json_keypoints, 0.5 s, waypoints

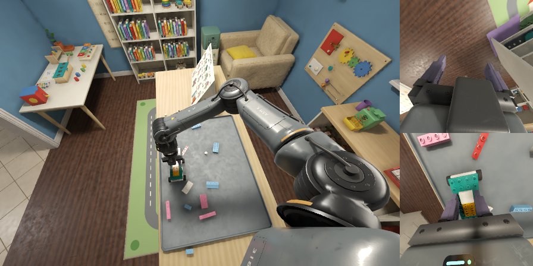R 473 -217 87, 0 0 -100, -74 -68 0, 37. L 207 611 98, 0 0 -100, 0 -100 0, 94. Base. Head -55 58. Camera 200 -57 832, 31 -44 -84, -82 -58 0
{"right": {"points": [473.2, -216.6, 206.8, 493.9, -197.7, 86.7, 452.2, -236.0, 86.9]}, "left": {"points": [206.8, 610.7, 217.6, 206.8, 553.6, 97.6, 206.8, 667.6, 97.6]}, "base": [0.0, 0.0, 0.000], "head": [-0.958, 1.007]}

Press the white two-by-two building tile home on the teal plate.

{"right": {"points": [470.1, -213.7, 206.8, 482.7, -202.4, 86.9, 458.8, -224.6, 86.7]}, "left": {"points": [206.6, 610.9, 216.6, 206.5, 553.8, 96.6, 206.6, 667.8, 96.6]}, "base": [-0.2, -0.1, 0.000], "head": [-0.952, 1.007]}
